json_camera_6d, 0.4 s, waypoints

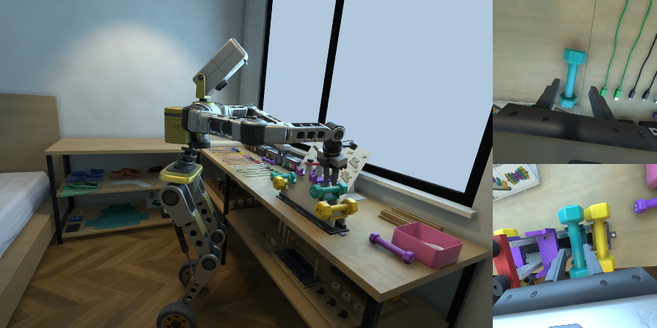R 331 63 969, 12 85 52, 44 42 -79, 32. L 213 -7 1502, -8 96 25, -29 -27 92, 56. Base. Camera 471, 8 -96 -25
{"right": {"position": [0.331, 0.063, 0.969], "rotation": [0.890, -0.323, 0.323, 0.440, 0.420, -0.794], "gripper": 0.032}, "left": {"position": [0.213, -0.007, 1.502], "rotation": [-0.954, -0.002, -0.299, -0.288, -0.266, 0.920], "gripper": 0.056}, "base": [0.000, 0.000, 0.000]}

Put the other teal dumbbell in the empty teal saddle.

{"right": {"position": [0.333, 0.037, 0.962], "rotation": [0.890, -0.322, 0.323, 0.440, 0.421, -0.793], "gripper": 0.032}, "left": {"position": [0.233, 0.022, 1.510], "rotation": [-0.937, 0.015, -0.350, -0.341, -0.265, 0.902], "gripper": 0.055}, "base": [0.000, 0.000, 0.000]}
